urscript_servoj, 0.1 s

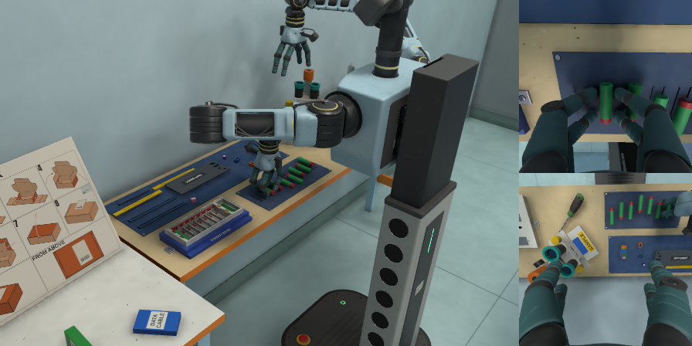R joints 125 35 -103 94 -61 96 147, 456 -131 317, 0 0 -100, 0 100 0, 112, tips 19 -66 131, 19 66 131, -19 66 131, -19 -66 131. L joints 89 45 -115 129 -107 71 -2, 326 128 17, 0 0 -100, 1 -100 0, 22, tips 19 19 131, 19 -19 131, -19 -20 131, -19 19 131. Torso joints 633. Base. Camera -564 1216 901, 56 -66 -51, -75 -66 3
servoj([2.1883, 0.6117, -1.7979, 1.6419, -1.0647, 1.6772, 2.5702]) # right
rq_move(0) # right
set_thumb([0.019, -0.066, 0.131]) # right
set_index([0.019, 0.066, 0.131]) # right
set_middle([-0.019, 0.066, 0.131]) # right
set_ring([-0.019, -0.066, 0.131]) # right
servoj([1.5615, 0.7831, -1.9998, 2.2545, -1.8656, 1.2429, -0.0412]) # left
rq_move(205) # left
set_thumb([0.019, 0.019, 0.131]) # left
set_index([0.019, -0.019, 0.131]) # left
set_middle([-0.019, -0.020, 0.131]) # left
set_ring([-0.019, 0.019, 0.131]) # left
set_torso([0.633])
set_base([0.000, 0.000, 0.0000])

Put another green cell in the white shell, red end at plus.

servoj([1.5605, 0.7827, -2.0005, 2.2545, -1.8678, 1.2420, -0.0398]) # left
rq_move(227) # left
set_thumb([0.019, 0.014, 0.131]) # left
set_index([0.019, -0.014, 0.131]) # left
set_middle([-0.019, -0.014, 0.131]) # left
set_ring([-0.019, 0.015, 0.132]) # left
set_base([0.000, 0.000, -0.0003])
